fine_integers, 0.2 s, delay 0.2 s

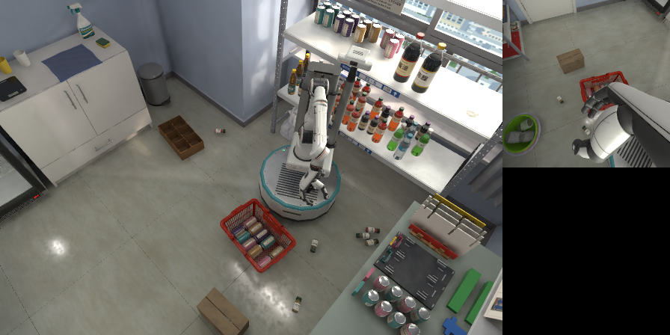R 530 121 793, 20 60 -77, 29 -79 -54, 64, tips 21 24 177, 34 110 178, 9 109 178, -14 57 94, -30 56 85. Base. Camera 1504 -7 2333, -57 -15 -81, -26 97 1
53008,12090,79313,-24734,-2883,-3794,6440,2135,2382,17662,3380,10954,17766,902,10949,17794,-1391,5710,9356,-3026,5568,8504,0,0,0

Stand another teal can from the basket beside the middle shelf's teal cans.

53047,12110,79273,-24738,-2877,-3801,6416,2152,2410,17662,3377,10957,17764,898,10896,17790,-1394,5719,9342,-2991,5577,8514,5411,5197,-1689
